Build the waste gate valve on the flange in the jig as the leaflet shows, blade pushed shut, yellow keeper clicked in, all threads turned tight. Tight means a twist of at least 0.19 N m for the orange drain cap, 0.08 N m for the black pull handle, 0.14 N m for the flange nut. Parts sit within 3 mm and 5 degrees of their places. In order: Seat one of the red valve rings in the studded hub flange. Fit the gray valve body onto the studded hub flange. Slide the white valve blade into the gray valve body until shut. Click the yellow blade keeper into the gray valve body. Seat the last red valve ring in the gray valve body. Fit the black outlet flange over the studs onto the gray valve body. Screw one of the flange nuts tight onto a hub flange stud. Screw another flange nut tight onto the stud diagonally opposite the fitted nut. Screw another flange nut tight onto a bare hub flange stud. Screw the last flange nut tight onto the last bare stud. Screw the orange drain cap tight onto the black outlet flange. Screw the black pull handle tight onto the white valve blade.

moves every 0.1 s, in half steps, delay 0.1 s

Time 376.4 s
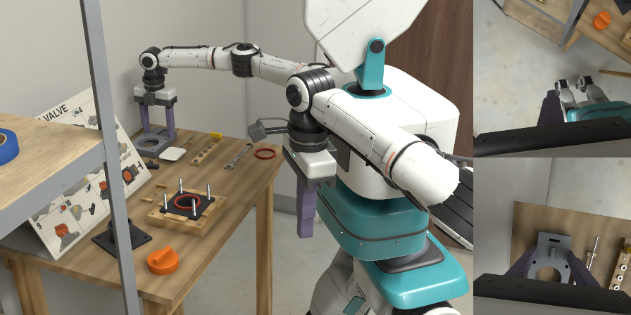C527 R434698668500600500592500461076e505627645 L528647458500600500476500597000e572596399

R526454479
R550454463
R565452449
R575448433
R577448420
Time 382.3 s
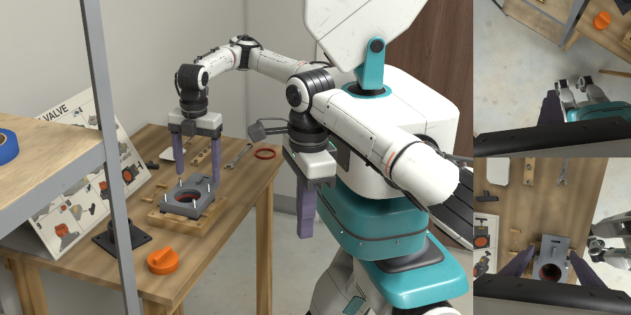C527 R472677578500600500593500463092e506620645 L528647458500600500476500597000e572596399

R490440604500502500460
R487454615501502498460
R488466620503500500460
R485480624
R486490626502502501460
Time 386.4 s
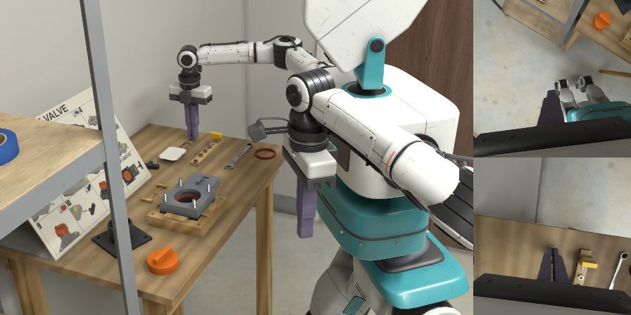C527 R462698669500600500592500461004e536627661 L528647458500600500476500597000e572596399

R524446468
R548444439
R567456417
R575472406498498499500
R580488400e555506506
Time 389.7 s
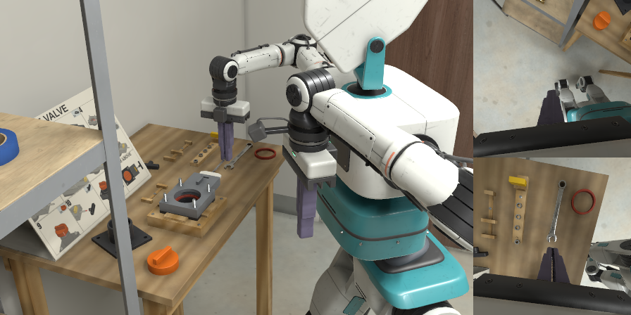C527 R489690611500600501593500462004e541627662 L528647458500600500476500597000e571597399

R475500439
R474500438
R475500439
R478500446
R483500455
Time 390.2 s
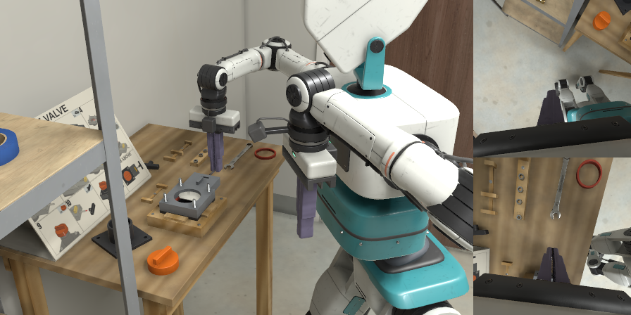C527 R482690594500600500593500462004e522627656 L528647458500600500476500597000e571597399

R488500469e469496484
R492500481e483492490 Le503496500
R494500488
R496500489
hold
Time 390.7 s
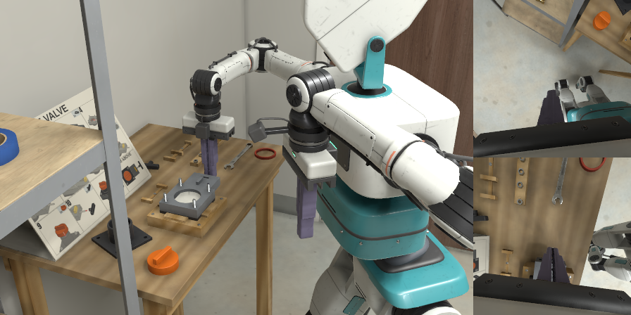C527 R479690587500600500593500462004e516626653 L528647458500600500476500597000e572596399

hold
hold
R500498497500500500521
hold
hold
R497500498
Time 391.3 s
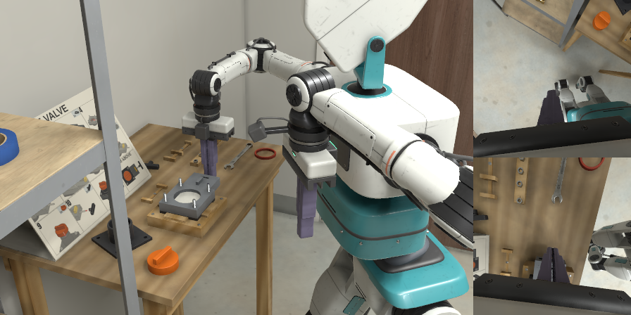C527 R479690587500600501592500462004e516626652 L528647458500600500476500597000e572596399

hold
hold
R502500501
hold
hold
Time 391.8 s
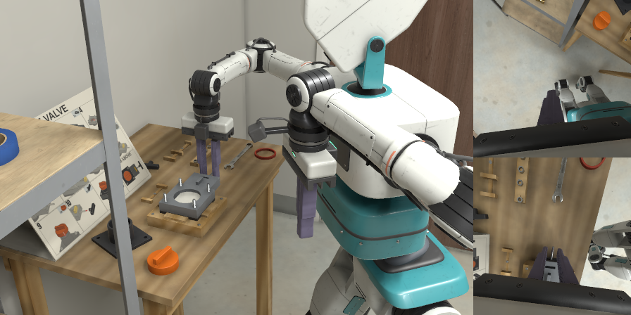C527 R479690587500600500593500462025e516626652 L528647458500600500476500597000e572596399

hold
R500484500
R501466506
R499456534
R500454567
R503464592
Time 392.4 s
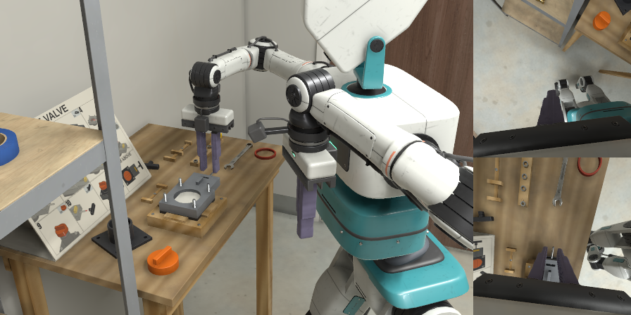C527 R479682592500600500593500462025e522625655 L528647457500600500476500597000e572596399

R504476608500500500531
R502488614
R502496614
R502500614e566510515
R503504617e557510510
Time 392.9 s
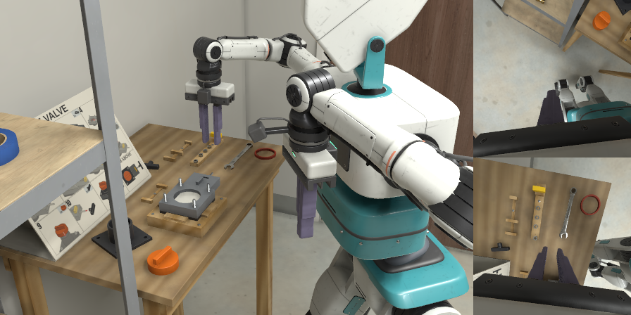C527 R480678622500600499593500462042e544627662 L528647458500600500476500597000e572596399

R503508617e549508504
R502512614e540508503 Le498500499
R503518607
R502524594
R502528561503502500500
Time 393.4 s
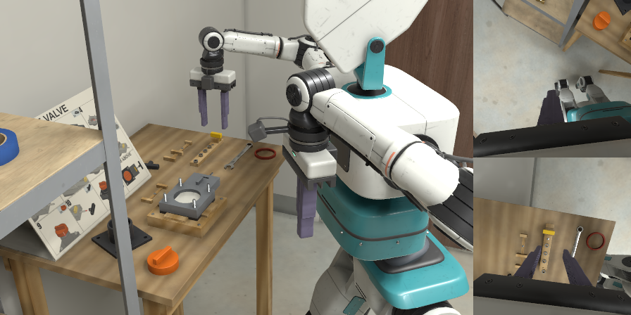C527 R481681653500600499592500462056e554629663 L528647458500600500476500597000e572597399

R498528526
R498518509
hold
R500500500500500500500
hold
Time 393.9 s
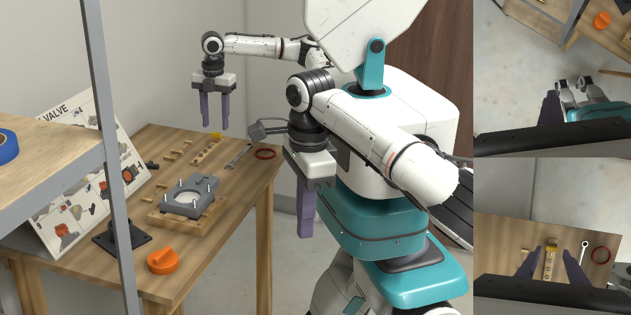C527 R481686659500600500592500461056e555628663 L528647458500600500476500597000e572597399

hold
R500516500500502500500
R500530500500504500500
R500534500
R500530500
R501518498
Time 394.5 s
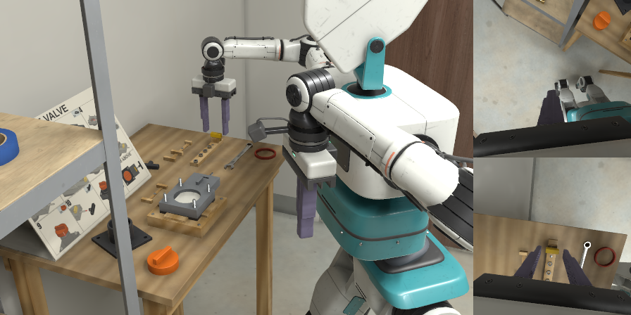C527 R481692659500600500591500460056e556628663 L528647458500600500476500597000e571597399

hold
R500500500
R500500500500500500460
R500500500500500500460
R500500500500500500460
hold
R500500500500500500460
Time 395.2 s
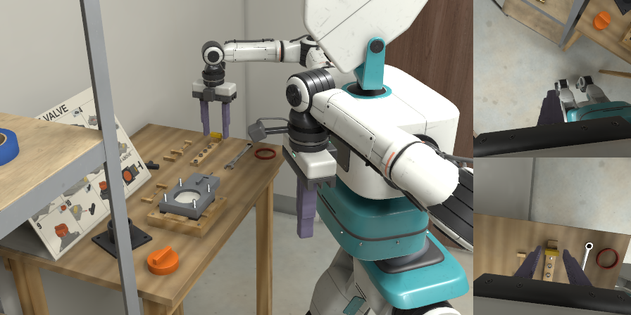C527 R481693659500600500591500460043e556628663 L528647458500600500476500597000e571597399

R500500500500500500465
hold
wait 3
R500482500 L488500516502500501500
R500462493 L474502535504498501500
R497450460 L455506561506496502500e448468529
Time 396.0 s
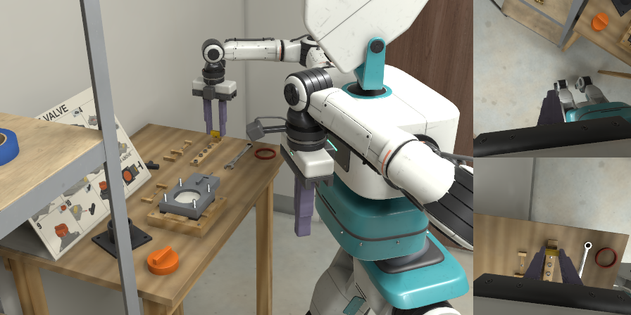C527 R481689659500600500591500460035e556628663 L525647461500600502475498597000e568595400

R493448422 L439510582508496503500e431460543
R492452400e464504498 L429512595510496503500e418464553
R493462385498498499500e452502497 L425514601510496503500e416472559
R492470380e442496494 L424518603512496504500e418482563
R492476377498498499500 L424520603512494504500e422492564
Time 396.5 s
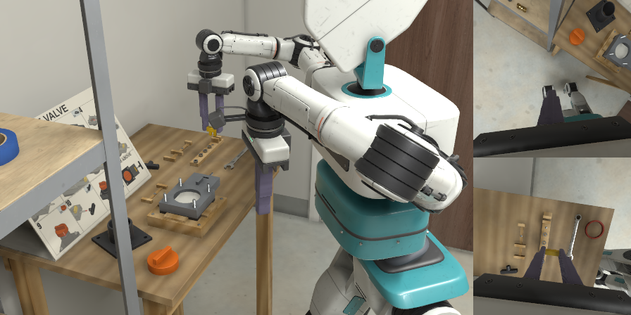C527 R479677631500600501592500460035e545628663 L506651487498600509472490595000e546586416

R492478377 L424520603514494505500e427498568
R492482377 L424522603512494507500e433504570
R492488374497498500500 L425524601511494506500e435508574
R490492376 L425528601512496504500e439516575
R492498380 L423530600512496507500e444522575
